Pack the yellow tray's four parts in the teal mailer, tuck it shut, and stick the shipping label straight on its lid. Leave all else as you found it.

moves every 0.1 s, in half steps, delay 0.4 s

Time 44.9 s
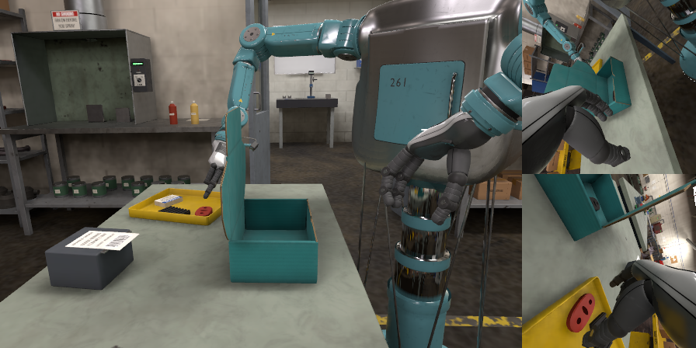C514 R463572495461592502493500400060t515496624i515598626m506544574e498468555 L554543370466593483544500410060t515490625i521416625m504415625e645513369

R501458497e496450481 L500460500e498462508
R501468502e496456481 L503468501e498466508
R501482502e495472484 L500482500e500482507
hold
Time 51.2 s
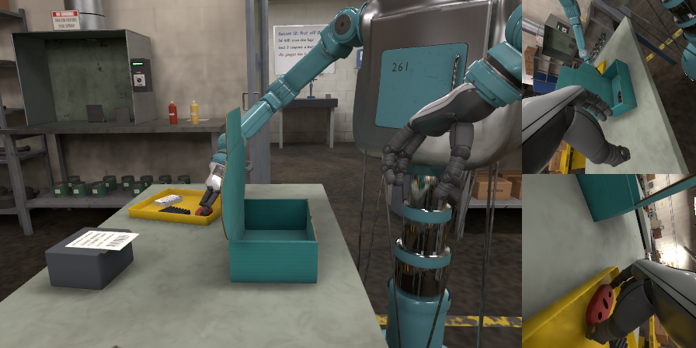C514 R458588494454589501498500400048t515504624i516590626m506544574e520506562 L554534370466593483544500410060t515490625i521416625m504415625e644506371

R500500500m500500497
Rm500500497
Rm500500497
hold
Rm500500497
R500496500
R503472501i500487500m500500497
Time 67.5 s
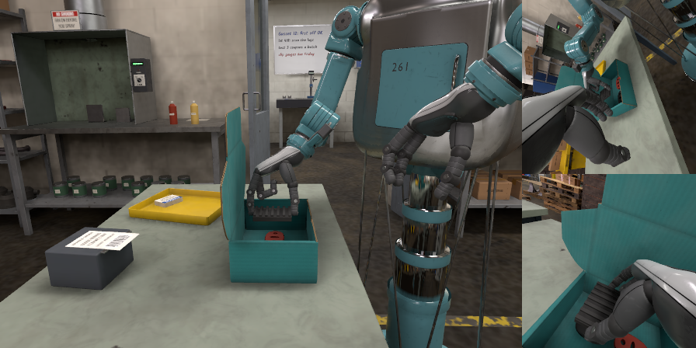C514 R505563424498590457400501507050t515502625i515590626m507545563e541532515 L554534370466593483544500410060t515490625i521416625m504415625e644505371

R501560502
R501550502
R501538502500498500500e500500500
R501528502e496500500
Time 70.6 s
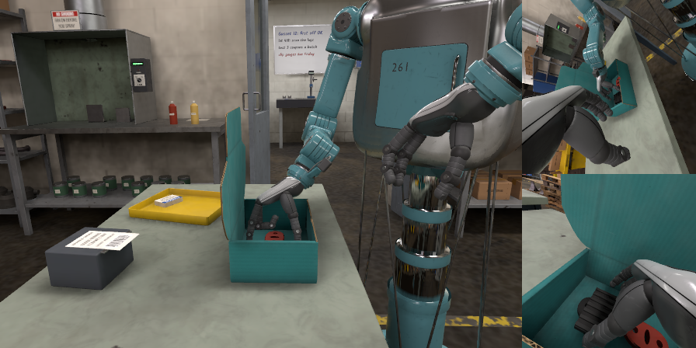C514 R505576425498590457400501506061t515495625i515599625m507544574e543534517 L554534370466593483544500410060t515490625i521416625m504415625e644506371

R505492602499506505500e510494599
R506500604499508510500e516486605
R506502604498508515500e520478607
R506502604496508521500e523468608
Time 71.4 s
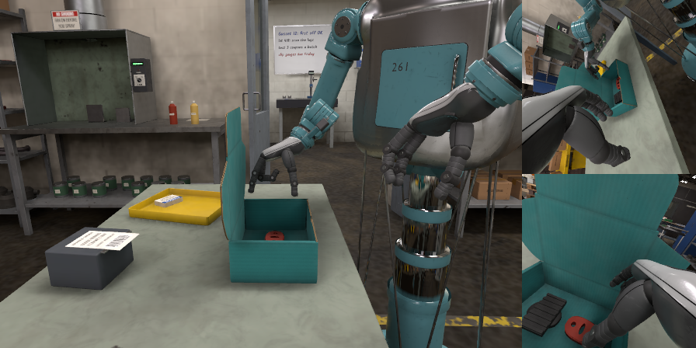C514 R507561459485588456402491515061t515495625i515599625m507544574e546528553 L554534370466593483544500410060t515490625i521416625m504415625e644506371

R465508589498512501500
R436512569498516489500
R413514545499518482500
R402514527501518478500e441480491
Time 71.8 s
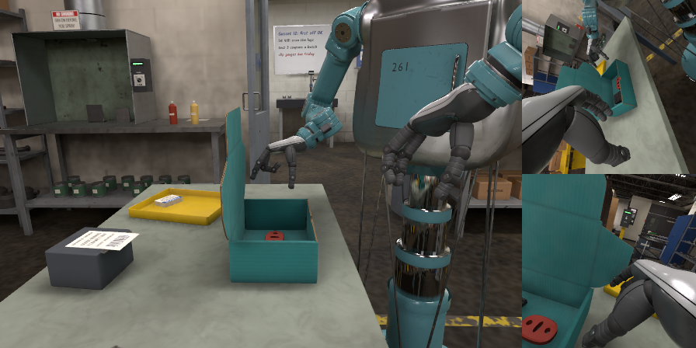C514 R507561479471584454404478520061t515495625i515599625m507544574e550520569 L554534370466593483544500410060t515490625i521416625m504415625e644506371

R398514517503518477500e437486480
R396514518504516479500
R401512525502516485500
R405512536501514490500
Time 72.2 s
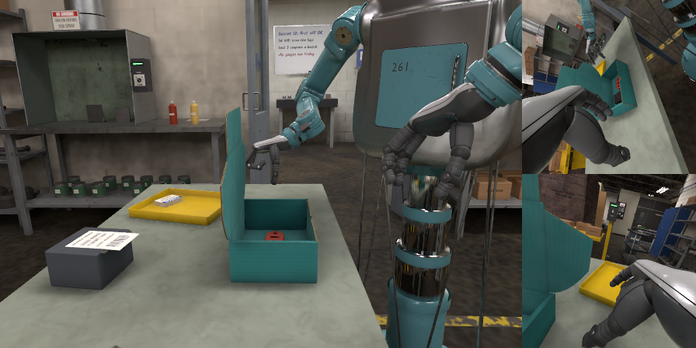C514 R491564495472585456406486532061t515495625i515599625m507544574e540508577 L554534370466593483544500410060t515490625i521416625m504415625e644506371

R410512545500512493500
R413510553501512497500e473482493
R416510558502510499500e474482495
R417510559500510500500e479488492
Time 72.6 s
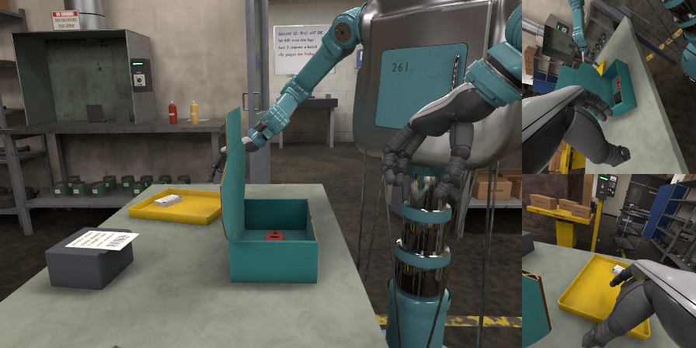C514 R470567500479589460410498543061t515495625i515599625m507544574e531506573 L554534370466593483544500410060t515490625i521416625m504415625e644506371

R419510560500510500500e481492488
R421508559500510500500e481496484
R426510556501510502500e479502480
R442508544501508502500
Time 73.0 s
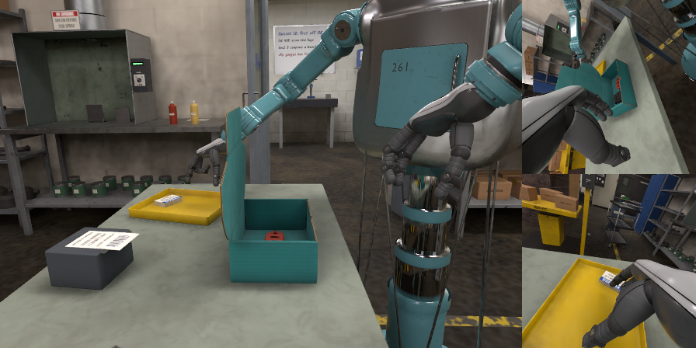C514 R453569510479590462413500549061t515495625i515599625m507544574e526503572 L554534370466593483544500410060t515490625i521416625m504415625e644506371

R460504531
R480502517500502500500
R494502506500502500500
R500500500
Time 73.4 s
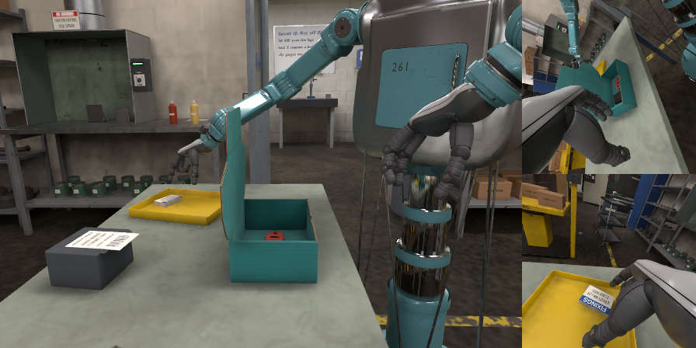C514 R434572524476590464417501556061t515495625i515599625m507544574e521502567 L554534370466593483544500410060t515490625i521416625m504415625e644506371

hold
hold
hold
R496524489t500501500i500498500
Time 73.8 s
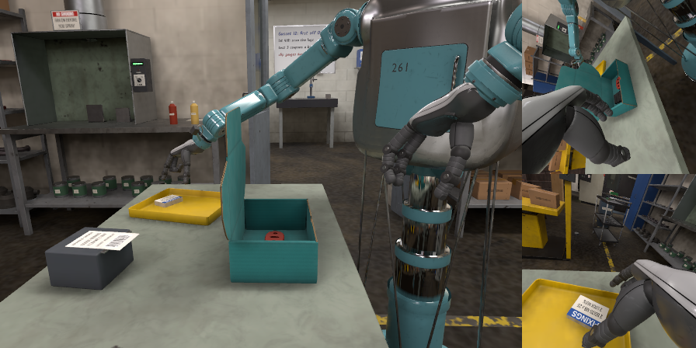C514 R430572527475590464418501558061t515495625i515599625m507544574e520502566 L554534370466593483544500410060t515490625i521416625m504415625e644506371

R492546479t500505501i500494501m500500499
R491554477t500501500i500499500m499500500
R491552482501498502500t500505501i500495501m500500499
R496548489t500499499i500502499m500500501
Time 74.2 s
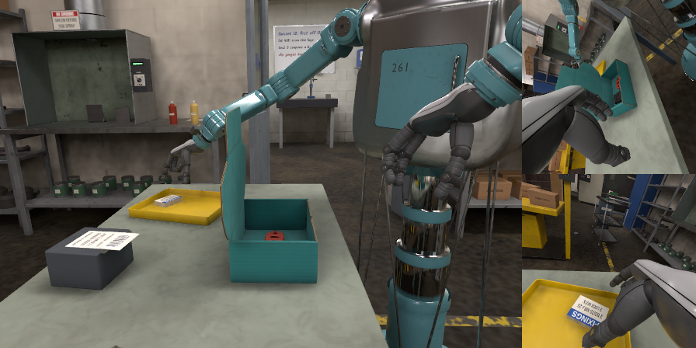C514 R430574526475590464418501558061t515495625i515598625m507544574e520504565 L554534370466593483544500410060t515490625i521416625m504415625e644506371

R500538496
R500520500
R500506500i500502500
hold
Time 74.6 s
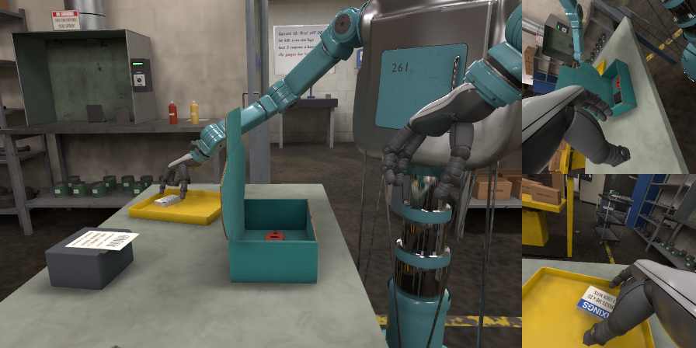C514 R428584522475590464418500557055t515499625i515594626m506544574e520510557 L554534370466593483544500410060t515490625i521416625m504415625e644506370

R500500500
Rt500504500i500496500
Rt500509500i500491500
Rt500513500i500488500
Rt500512500i500488500
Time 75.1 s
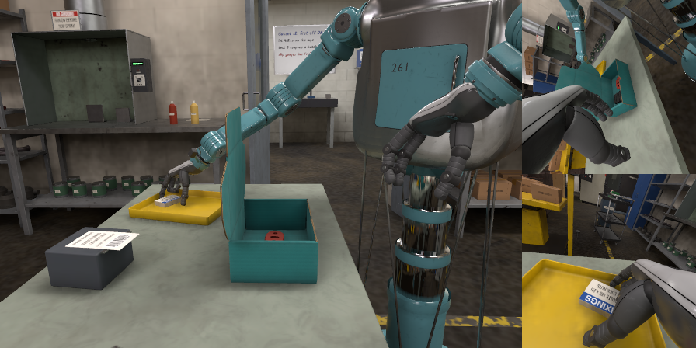C514 R428588522475590464418500557059t515497624i515597625m506544575e520513553 L554534370466593483544500410060t515490625i521416625m504415625e644506371

Rt500512500i500488500
Rt500511500i500488500
Rt500509500i500495500
Rt500498500i501499500
Rt500502499i501494499m500500499
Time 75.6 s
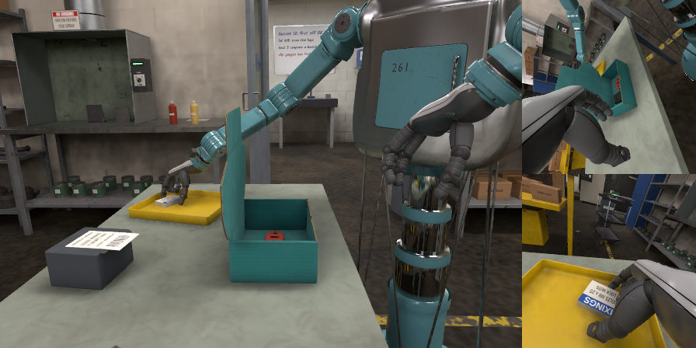C514 R428588522475590464418500557040t515509624i515585625m506544575e520513553 L554534370466593483544500410060t515490625i521416625m504415625e644506371

Rt500507499i501489499m500500497
Rt500512498i501487498
Rm500500497
Rt501515498i501487498m500500497
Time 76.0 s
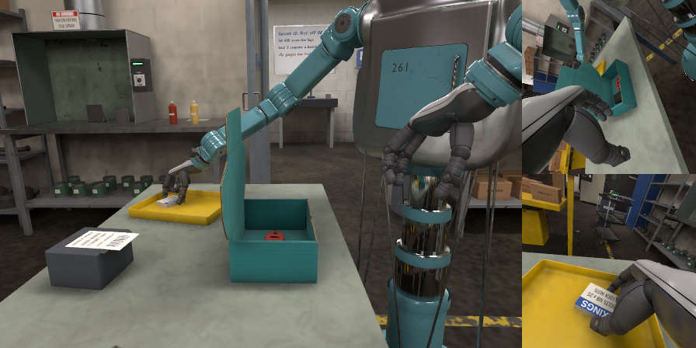C514 R428588522475590464418500557031t515515624i515577625m506544574e520513553 L554534370466593483544500410060t515490625i521416625m504415625e644506371

Rm500500497
Rm500500497
Rm500500497
hold
R500496500m500500497
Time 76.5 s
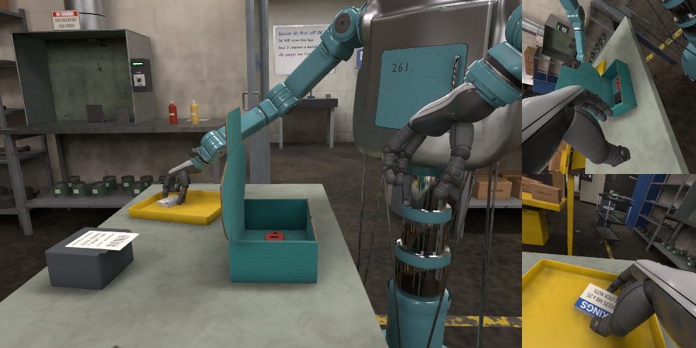C514 R428588522475590464418500557029t515516624i515575625m506544569e520513553 L554534370466593483544500410060t515490625i521416625m504415625e644506371

R500472500
R506446499i502486498m500500497
R527430491500498500500e505460558
R550428482499494498500
R573446475499492498500m500501499
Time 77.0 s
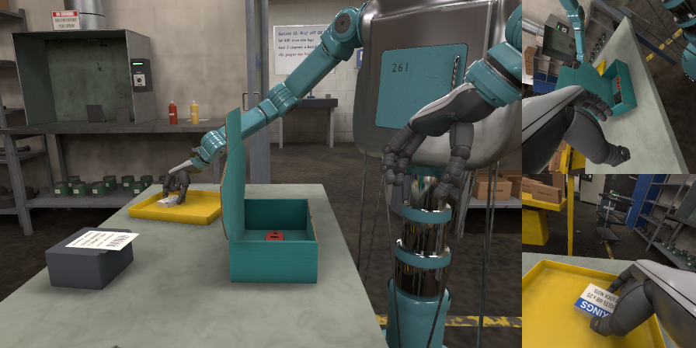C514 R428587522475590464418500557029t515516624i515576625m506544566e520513553 L554534370466593483544500410060t515490625i521416625m504415625e644506371

R590470467499490498500
R595482464500490500500
R598486465500490500500
R598488465500490500500e525488529
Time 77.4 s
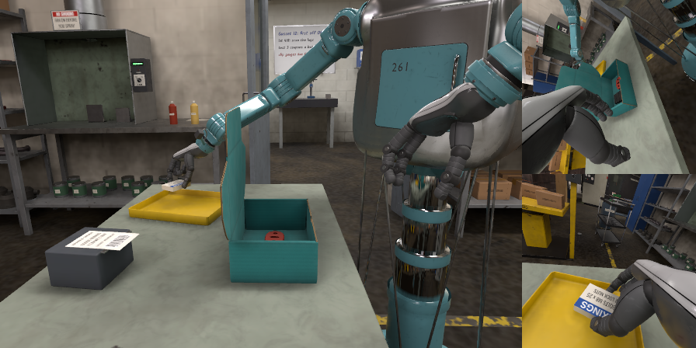C514 R438572519476590463416500554029t515516624i515575626m506544563e522503568 L554534370466593483544500410060t515490625i521416625m504415625e644506371

R598488465499488503500e523492523
R598490465501488506500e532504518
R599490464502490508500e538518512
R599488464503490512500e543528505
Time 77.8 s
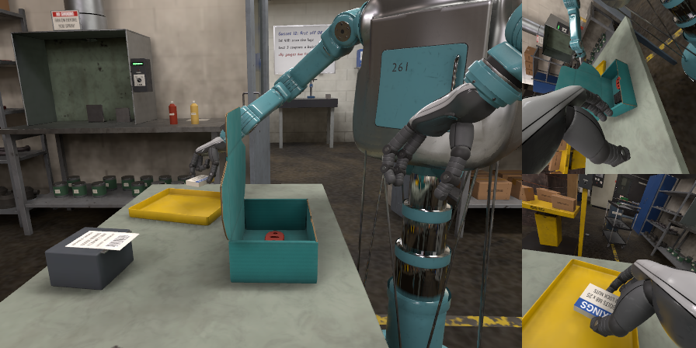C514 R456568512478590462413500549029t515516624i515575626m506545563e527501574 L554534370466593483544500410060t515490625i521416625m504415625e644506371

R598488462503490517500e549536501
R595490457505488520500e552544490
R590490448505488520500e551550481
R576490433504486514500e542554465
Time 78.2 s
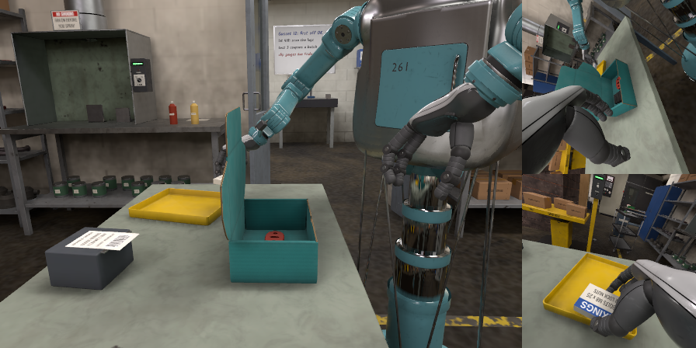C514 R480565503475589462409492541029t515516624i515575626m506545563e537504578 L554534370466593483544500410060t515490625i521416625m504415625e644506371

R559494420503484505500e527556451
R539498409502482496500e508554439
R520500402502482487500e491550431
R508500397500482481500e480542424
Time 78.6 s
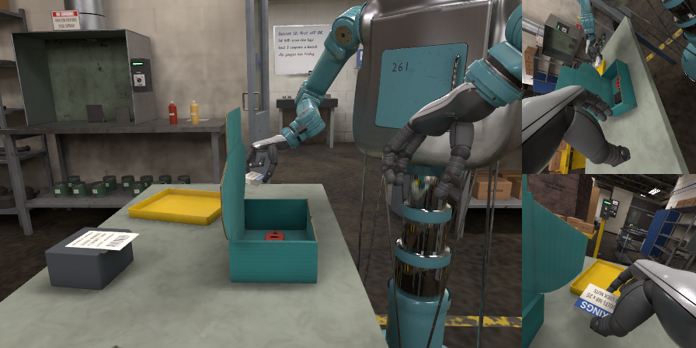C514 R499563492467586462408479532029t515516624i515575626m506545563e547514574 L554534370466593483544500410060t515490625i521416625m504415625e644505371

R504500397498482478500t502514498e473534420
R503500400497482479500e471526421
R501500408496484481500e475520427
R501500427496488486500e480514440
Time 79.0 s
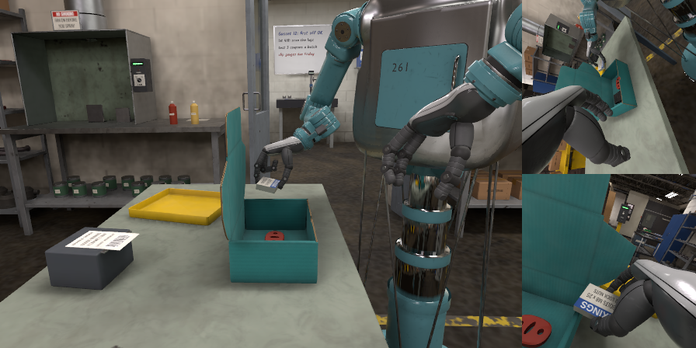C514 R505563474476589460404483521029t515516624i515575626m506545563e548523563 L554534370466593483544500410060t515490625i521416625m504415625e644506371

R501500448498490492500
R501500474
R500498493499498498500
R500500500
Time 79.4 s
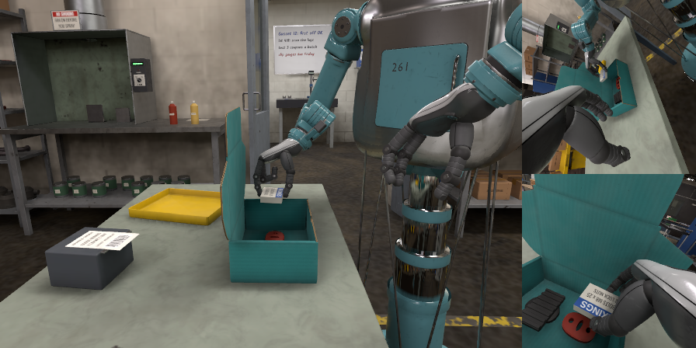C514 R506563453494590457400498510030t516516624i515575626m506545563e542530546 L554534370467593483544500410060t515490625i521416625m504415625e644506371

hold
R498504501
R500520500
R501540502
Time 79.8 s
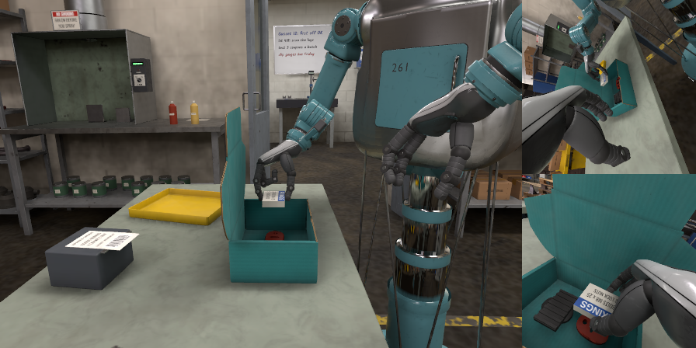C514 R507563448498590456400500506030t516516624i515575626m506545563e540531540 L554534370466593483544500410060t515490625i521416625m504415625e644506371

R503558501
R500566500
R500560500e511502498
R501550502500502500500e507502496
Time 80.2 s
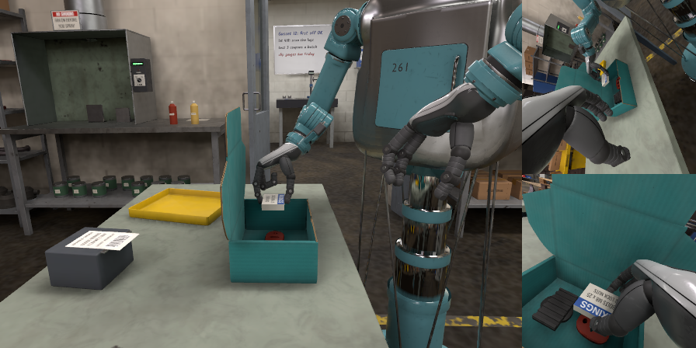C514 R506566448498590456400500506030t516516624i515575626m506545563e541531540 L554534370466593483544500410060t515490625i521416625m504415625e644506371

R503538501
R502528499
R500516500
hold
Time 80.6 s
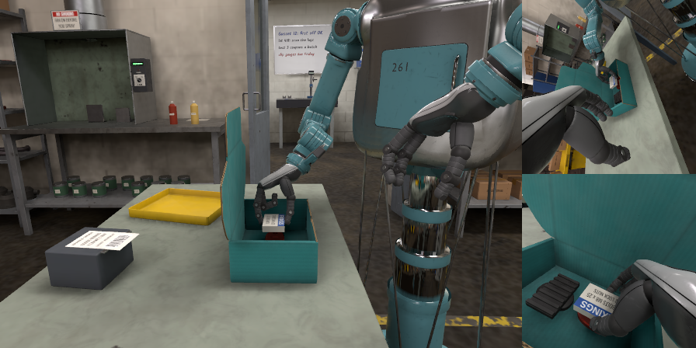C514 R506580448498590456400500507030t516516624i515575626m506545563e544532540 L554534370466593483544500410060t515490625i521416625m504415625e644505371

hold
hold
Rt500507499i500493499
Rt500499500i500499500
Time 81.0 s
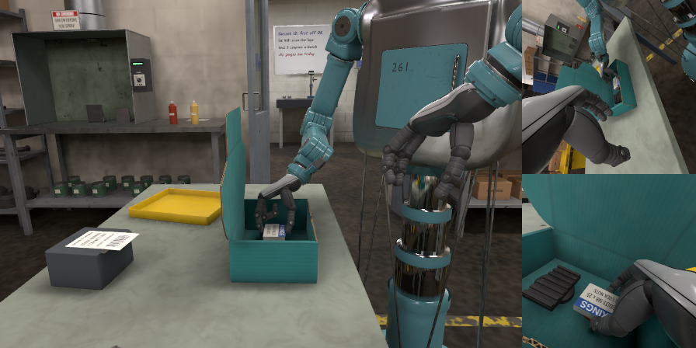C514 R507584448497590456400500507030t516516624i515575626m506545563e545533539 L554534370466593483544500410060t515490625i521416625m504415625e644506371

Ri500501500
Rt500499500i500502500
Rt500499500i500502500
Rt500498500i500503500
Rt500494500i500507500m500499504
Rt500496500i500506500m500499506
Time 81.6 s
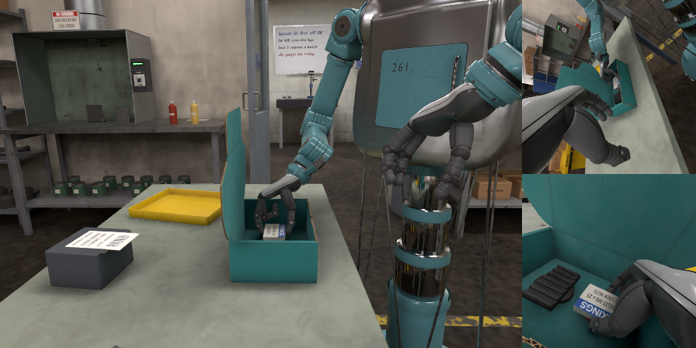C514 R507584448497590456400500507032t516514624i515576626m506545563e545533539 L554534370466593483544500410060t515490625i521416625m504415625e644506371

Rm500500506
Rm500500506
Rm500500505
Rm500499504
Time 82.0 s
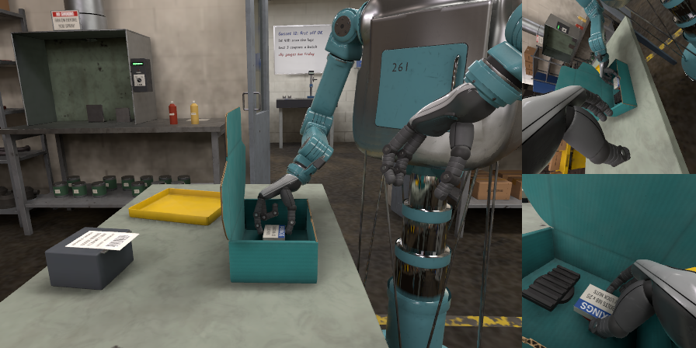C514 R507584448497590456400500507038t516510624i515582626m506544565e545533539 L554534370466593483544500410060t515490625i521416625m504415625e644506371

Rt499501500
hold
R500484500m500500501
R500458500
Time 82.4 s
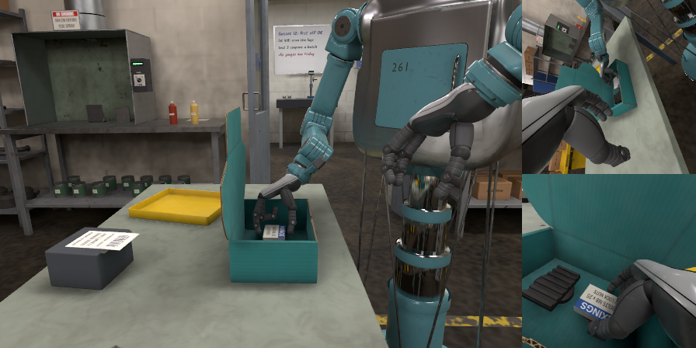C514 R507584448497590456400500507040t516509624i515584626m506544572e545533539 L554534370466593483544500410060t515490625i521416625m504415625e644506371

R500432500
R500412500e477492504
R503412501503492501500
R505428504507480503500
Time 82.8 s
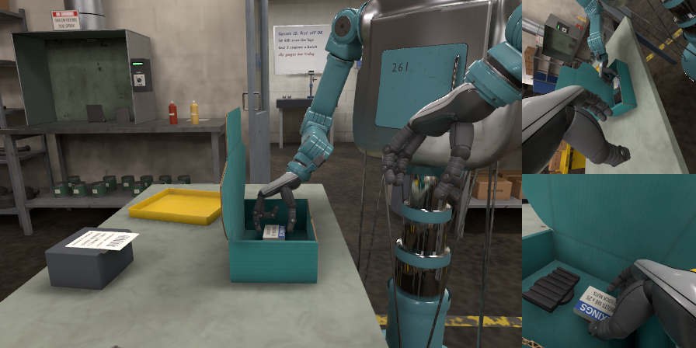C514 R507580448497590456400500507039t515510624i515584626m506543574e545532540 L554534370466593483544500410060t515490625i521416625m504415625e644506371

R508452505510472505500
R511476507511468507500
R511490507511468507500
R510492508511468507500
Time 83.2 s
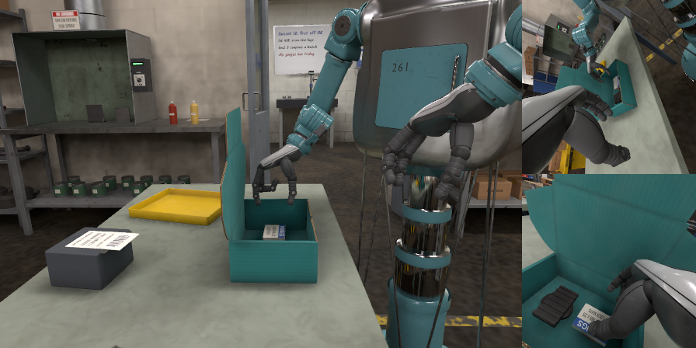C514 R507562448499591458400499500039t515510624i515584626m506543574e539530541 L554534370466593483544500410060t515490625i521416625m504415625e644506371

R511492510511466507500
R511492510511466507500
R511492510511466507500e466468521
R512492512511466507500
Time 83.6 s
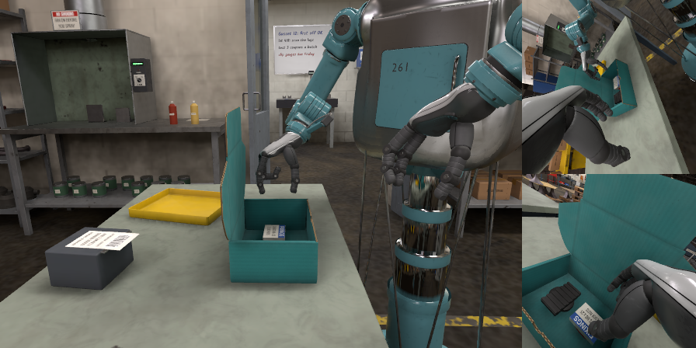C514 R510559450503594467403494476039t515510624i515584626m506543574e533526546 L554534370466593483544500410060t515490625i521416625m504415625e644506371

R512492512511468507500
R510492513510468508500
R511492514510466508500
R511490514511466510500
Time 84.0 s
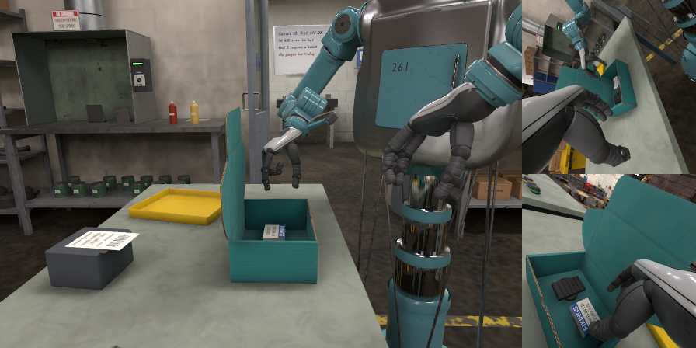C514 R512557453505597476413492451039t515510624i515584626m506543574e526519550 L554534370466593483544500410060t515490625i521416625m504415625e644505371

R509490515509468511500
R512492516508468509500
R510492517508466509500
R509490515509466511500
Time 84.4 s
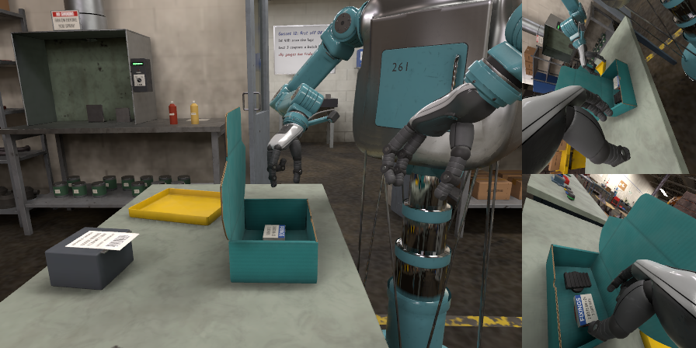C514 R514555456503599484426491433039t515510624i515584626m506543574e523515553 L554534370466593483544500410060t515490625i521416625m504415625e644505371

R508492514509466511500
R507492512506468510500
R506492510506468510500
R503494505507466512500
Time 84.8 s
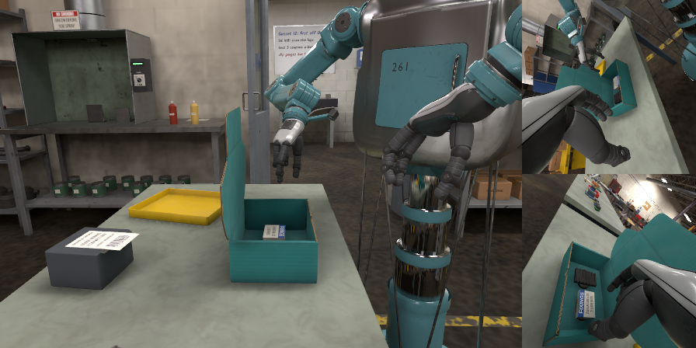C514 R517553460497600491449491415039t515510624i515584626m506543574e517506558 L554534370466593483544500410060t515490625i521416625m504415625e644505371

R501496502507466512500
R496498498504468511500
R494500494504468511500
R494502490504466514500
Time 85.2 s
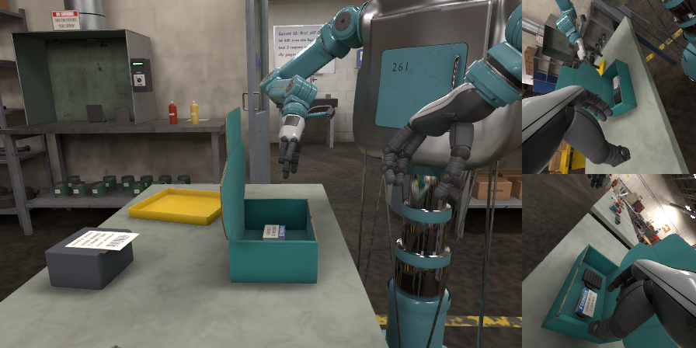C514 R518552462491599494469492405039t515510624i515584626m506543574e515502560 L554534370466593483544500410060t515490625i521416625m504415625e644505371

R492504486504466514500
R489502486503468512500
R489502486501468513500
R489502486501466513500
